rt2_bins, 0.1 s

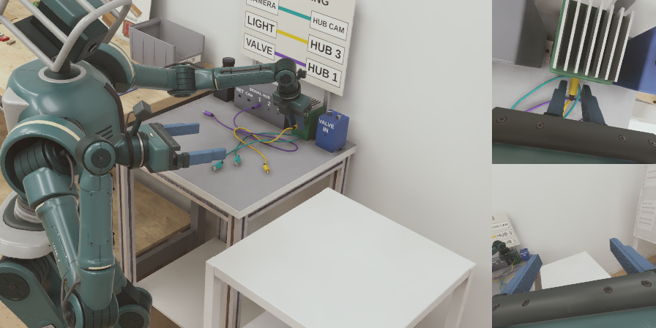R 376 -271 427, 86 50 -7, 50 -86 8, 110. L 576 521 56, 23 26 -94, 77 -63 2, 24. Base. Camera 490 -1444 1100, -3 85 -52, 100 7 6

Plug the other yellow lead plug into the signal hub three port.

0 128 128 128 128 128 128 0 127 127 132 128 128 128 200 128 128 128
